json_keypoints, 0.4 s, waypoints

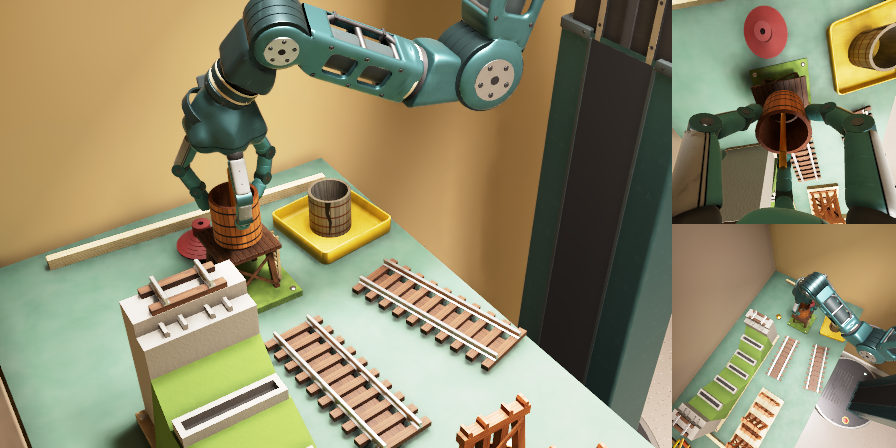R 471 -109 140, 0 0 -100, -75 66 0, 56, tips 0 -37 152, 31 18 152, -31 18 152. Base. Camera 790 679 726, -41 -69 -60, -85 52 -2
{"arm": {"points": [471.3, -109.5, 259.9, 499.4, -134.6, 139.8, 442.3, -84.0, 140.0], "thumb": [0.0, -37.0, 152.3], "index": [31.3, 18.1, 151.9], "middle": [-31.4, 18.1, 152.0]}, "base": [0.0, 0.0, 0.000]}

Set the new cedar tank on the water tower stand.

{"arm": {"points": [471.3, -109.2, 251.9, 494.1, -129.2, 131.8, 447.6, -89.4, 131.9], "thumb": [0.0, -28.1, 150.3], "index": [22.2, 13.0, 149.1], "middle": [-21.0, 11.7, 149.0]}, "base": [0.1, 0.0, 0.000]}
